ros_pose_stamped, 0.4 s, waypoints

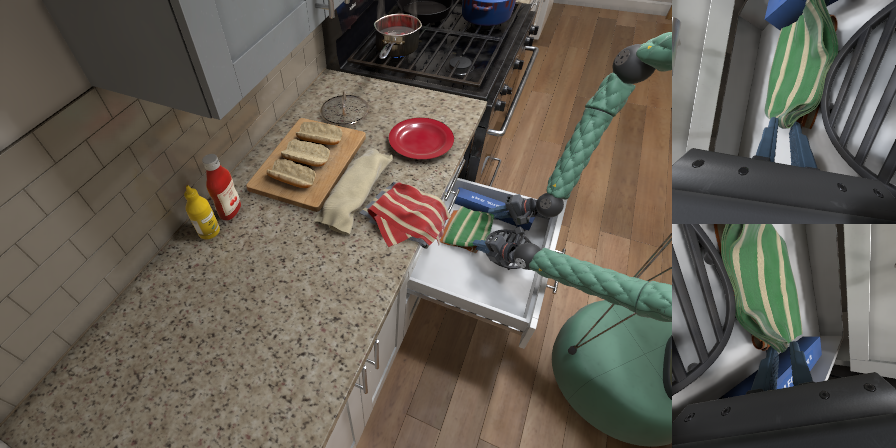R 662 -144 62, 83 6 -56, 56 1 83, 17. L 666 24 57, 79 -30 -53, -56 0 -83, 17. Base. Camera 563 1065 1366, 37 -53 -76, -87 -48 -8
right_pose: {position: {x: 0.6618, y: -0.1438, z: 0.0624}, orientation: {x: 0.611, y: 0.637, z: 0.350, w: 0.316}}
right_gripper: {position: 0.0173}
left_pose: {position: {x: 0.6661, y: 0.0239, z: 0.0571}, orientation: {x: -0.566, y: 0.667, z: -0.425, w: 0.233}}
left_gripper: {position: 0.0172}
base: {forward: 0.0000, left: 0.0000, turn_left: 0.000}

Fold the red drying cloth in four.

right_pose: {position: {x: 0.6206, y: -0.1406, z: 0.0964}, orientation: {x: 0.611, y: 0.636, z: 0.350, w: 0.316}}
left_pose: {position: {x: 0.6267, y: 0.0287, z: 0.0919}, orientation: {x: -0.567, y: 0.666, z: -0.426, w: 0.233}}
base: {forward: 0.0000, left: -0.0001, turn_left: 0.000}
